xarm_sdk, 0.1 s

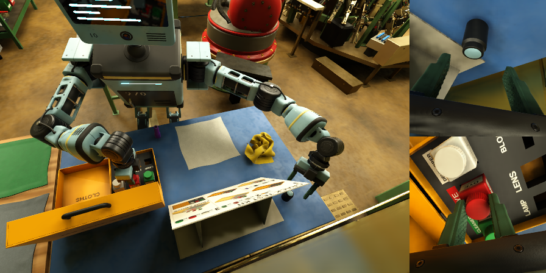R 526 -20 85, 3 -1 -100, -100 -2 -3, 29. L 595 618 84, 39 -35 -85, 67 74 0, 69. Base. Camera 880 196 812, -60 8 -80, 6 100 6
right.set_servo_cartesian([525.9, -19.5, 84.7, -178.5, -0.4, -89.1])
right.set_gripper_position(223)
left.set_servo_cartesian([595.1, 618.1, 83.6, -179.9, 31.7, 137.8])
left.set_gripper_position(534)
base.move(0.0, 0.0, 0.0)

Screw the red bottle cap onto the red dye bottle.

right.set_servo_cartesian([525.9, -19.6, 84.7, -178.5, -0.4, -89.1])
right.set_gripper_position(308)
left.set_servo_cartesian([595.1, 618.2, 83.7, -180.0, 31.7, 137.8])
base.move(0.0, 0.2, 0.0)
